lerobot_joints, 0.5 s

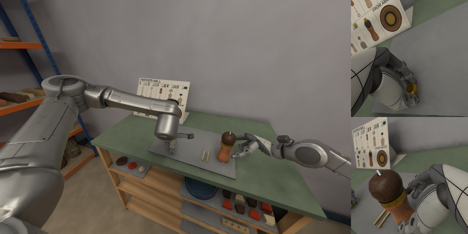R joints 45 65 -41 108 -87 36 -132, 578 -104 78, -14 79 -60, 99 17 0, 56, tips 13 15 134, 26 87 136, 7 86 135, -11 44 71. L joints 93 61 -86 121 -118 84 -77, 552 167 26, 0 0 -100, -94 -34 1, 18, tips 16 -33 135, 26 -67 136, 6 -67 136, -11 -43 71. Torso joints 597. Base. Head 17 30. Camera 142 25 461, 83 25 -50, 28 -96 0
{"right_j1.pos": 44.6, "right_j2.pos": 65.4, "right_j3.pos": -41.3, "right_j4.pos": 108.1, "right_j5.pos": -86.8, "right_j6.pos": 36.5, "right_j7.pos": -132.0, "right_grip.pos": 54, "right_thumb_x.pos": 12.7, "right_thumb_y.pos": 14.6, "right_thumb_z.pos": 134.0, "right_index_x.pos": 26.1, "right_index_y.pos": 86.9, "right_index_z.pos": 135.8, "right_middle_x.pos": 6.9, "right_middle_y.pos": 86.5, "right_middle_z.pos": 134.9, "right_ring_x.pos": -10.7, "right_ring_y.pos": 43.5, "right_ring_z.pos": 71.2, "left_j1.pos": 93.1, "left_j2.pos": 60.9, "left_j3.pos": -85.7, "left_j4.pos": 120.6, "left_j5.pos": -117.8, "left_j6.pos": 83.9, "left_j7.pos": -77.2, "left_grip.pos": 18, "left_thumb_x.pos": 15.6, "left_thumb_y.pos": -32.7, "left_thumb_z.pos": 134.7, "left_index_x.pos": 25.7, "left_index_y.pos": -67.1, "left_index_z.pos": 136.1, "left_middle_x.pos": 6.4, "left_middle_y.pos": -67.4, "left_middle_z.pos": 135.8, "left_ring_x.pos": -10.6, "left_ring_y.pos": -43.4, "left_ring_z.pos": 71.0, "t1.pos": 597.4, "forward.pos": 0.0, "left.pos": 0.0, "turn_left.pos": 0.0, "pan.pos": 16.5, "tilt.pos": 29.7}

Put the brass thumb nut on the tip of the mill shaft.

{"right_j1.pos": 45.3, "right_j2.pos": 63.8, "right_j3.pos": -42.5, "right_j4.pos": 109.0, "right_j5.pos": -90.5, "right_j6.pos": 35.1, "right_j7.pos": -127.8, "right_grip.pos": 52, "right_thumb_x.pos": 12.7, "right_thumb_y.pos": 16.6, "right_thumb_z.pos": 134.0, "right_index_x.pos": 25.1, "right_index_y.pos": 84.9, "right_index_z.pos": 134.8, "right_middle_x.pos": 6.9, "right_middle_y.pos": 86.3, "right_middle_z.pos": 134.9, "right_ring_x.pos": -10.7, "right_ring_y.pos": 43.5, "right_ring_z.pos": 70.9, "left_j1.pos": 93.1, "left_j2.pos": 60.9, "left_j3.pos": -85.7, "left_j4.pos": 120.6, "left_j5.pos": -117.8, "left_j6.pos": 83.9, "left_j7.pos": -77.2, "left_grip.pos": 1, "left_thumb_x.pos": 16.9, "left_thumb_y.pos": -47.2, "left_thumb_z.pos": 129.7, "left_index_x.pos": 24.7, "left_index_y.pos": -58.9, "left_index_z.pos": 132.5, "left_middle_x.pos": 6.5, "left_middle_y.pos": -60.8, "left_middle_z.pos": 132.6, "left_ring_x.pos": -10.6, "left_ring_y.pos": -43.4, "left_ring_z.pos": 65.2, "t1.pos": 597.4, "forward.pos": 0.0, "left.pos": 0.1, "turn_left.pos": 0.0, "pan.pos": 16.5, "tilt.pos": 29.7}
